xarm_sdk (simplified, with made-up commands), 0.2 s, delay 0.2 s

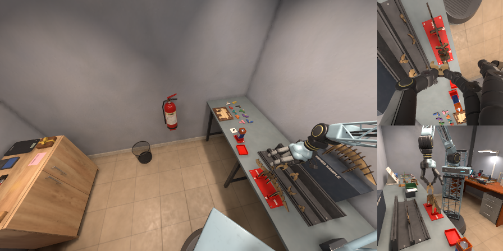R 651 -41 278, -2 9 -100, -40 91 9, 7, tips 0 -15 175, 30 96 176, 0 16 177, -30 95 176. Base. Camera 8 248 979, 59 39 -71, 55 -83 0
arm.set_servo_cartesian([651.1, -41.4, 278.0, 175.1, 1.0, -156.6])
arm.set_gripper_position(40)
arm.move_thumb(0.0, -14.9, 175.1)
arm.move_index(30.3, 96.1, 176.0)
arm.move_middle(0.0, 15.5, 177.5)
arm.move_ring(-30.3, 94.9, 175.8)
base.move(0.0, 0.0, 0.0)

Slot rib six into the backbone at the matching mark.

arm.set_servo_cartesian([588.4, -59.3, 244.9, 174.5, 0.7, -136.3])
arm.set_gripper_position(0)
arm.move_thumb(0.0, 9.8, 162.0)
arm.move_index(30.3, 95.7, 176.1)
arm.move_middle(0.0, -23.1, 154.9)
arm.move_ring(-30.3, 95.1, 175.4)
base.move(0.2, 0.0, 0.0)
